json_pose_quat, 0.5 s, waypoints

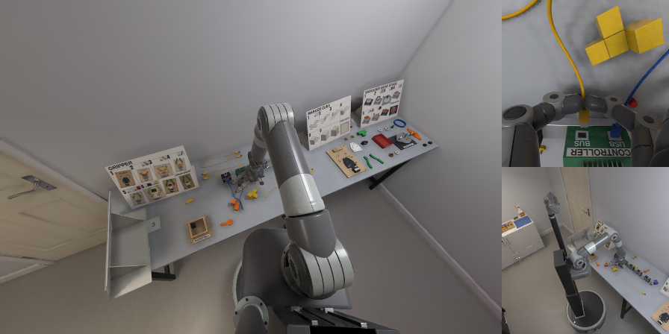R 572 166 40, 4 6 -100, -44 90 4, 0, tips 0 -14 158, 30 123 159, 0 9 160, -30 127 155. Base. Camera 12 159 1044, 56 2 -83, 4 -100 0
{"arm": {"position": [0.572, 0.166, 0.040], "rotation": [0.028, -0.226, 0.973, 0.025], "gripper": 0.000, "thumb": [0.000, -0.014, 0.158], "index": [0.030, 0.123, 0.159], "middle": [0.000, 0.009, 0.160], "ring": [-0.030, 0.127, 0.155]}, "base": [0.000, 0.000, 0.000]}

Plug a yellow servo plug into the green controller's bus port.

{"arm": {"position": [0.575, 0.167, 0.036], "rotation": [0.030, -0.225, 0.974, 0.026], "thumb": [0.000, -0.011, 0.156], "middle": [0.000, 0.004, 0.157]}}
